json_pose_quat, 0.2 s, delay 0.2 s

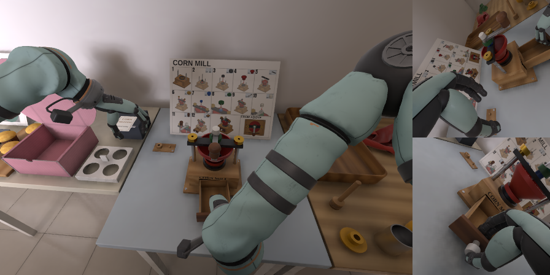R 363 -20 46, 0 -1 -100, 100 4 0, 24, tips 13 21 104, 20 57 105, 5 57 106. L 521 201 201, 0 0 -100, -49 87 0, 43, tips 12 -11 104, 20 -67 105, 5 -67 105. Base. Camera 179 3 502, 73 1 -68, 1 -100 0
{"right": {"position": [0.363, -0.020, 0.046], "rotation": [0.001, 0.694, 0.720, -0.004], "gripper": 0.024, "thumb": [0.013, 0.021, 0.104], "index": [0.020, 0.057, 0.105], "middle": [0.005, 0.057, 0.106]}, "left": {"position": [0.521, 0.201, 0.201], "rotation": [0.001, -0.254, 0.967, 0.002], "gripper": 0.043, "thumb": [0.012, -0.011, 0.104], "index": [0.020, -0.067, 0.105], "middle": [0.005, -0.067, 0.105]}, "base": [0.000, 0.000, 0.000]}

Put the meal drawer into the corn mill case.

{"right": {"position": [0.367, -0.015, 0.046], "rotation": [-0.001, 0.722, 0.692, -0.003], "gripper": 0.009, "thumb": [0.015, 0.039, 0.099], "index": [0.019, 0.048, 0.103], "middle": [0.005, 0.047, 0.102]}, "left": {"gripper": 0.044}}
